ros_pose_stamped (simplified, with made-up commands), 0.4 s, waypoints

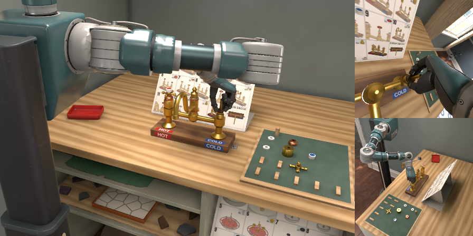R 465 -383 1008, -1 0 -100, 60 -80 -1, 17, tips 15 30 125, 24 61 125, 6 62 125, -10 41 61, -22 40 55. Base. Camera -636 -498 1512, 87 22 -45, 25 -97 2
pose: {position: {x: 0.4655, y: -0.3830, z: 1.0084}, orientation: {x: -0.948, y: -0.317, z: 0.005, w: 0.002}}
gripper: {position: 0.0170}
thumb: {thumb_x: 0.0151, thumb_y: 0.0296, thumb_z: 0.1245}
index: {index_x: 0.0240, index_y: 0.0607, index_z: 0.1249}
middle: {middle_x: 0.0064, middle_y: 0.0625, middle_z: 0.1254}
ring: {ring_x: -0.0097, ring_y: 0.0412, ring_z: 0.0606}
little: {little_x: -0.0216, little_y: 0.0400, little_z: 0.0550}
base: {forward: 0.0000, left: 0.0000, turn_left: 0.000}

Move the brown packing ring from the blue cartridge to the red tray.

pose: {position: {x: 0.4657, y: -0.3830, z: 1.0399}, orientation: {x: -0.948, y: -0.317, z: 0.005, w: 0.002}}
gripper: {position: 0.0023}
thumb: {thumb_x: 0.0159, thumb_y: 0.0350, thumb_z: 0.1235}
index: {index_x: 0.0237, index_y: 0.0587, index_z: 0.1243}
middle: {middle_x: 0.0064, middle_y: 0.0586, middle_z: 0.1244}
ring: {ring_x: -0.0097, ring_y: 0.0412, ring_z: 0.0593}
little: {little_x: -0.0216, little_y: 0.0400, little_z: 0.0543}
base: {forward: -0.0001, left: 0.0000, turn_left: 0.000}
